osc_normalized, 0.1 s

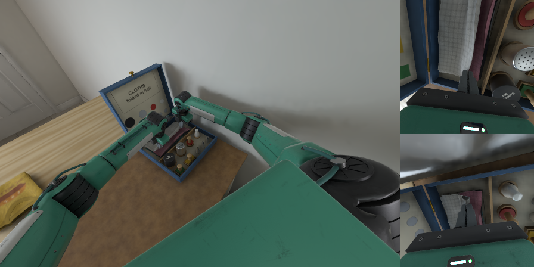R 739 -288 849, 18 4 -98, -91 -36 -19, 2. L 665 -116 848, 18 7 -98, -92 -35 -19, 2. Base. Head -31 49. Camera 124 -43 1520, 56 -34 -75, -52 -85 0

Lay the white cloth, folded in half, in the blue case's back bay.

[-0.020, -0.009, -0.027, 0.007, 0.019, 0.000, 0.93, -0.019, -0.011, -0.029, -0.006, 0.019, -0.001, 1.00, 0.000, 0.000, 0.000, 0.000, 0.000]
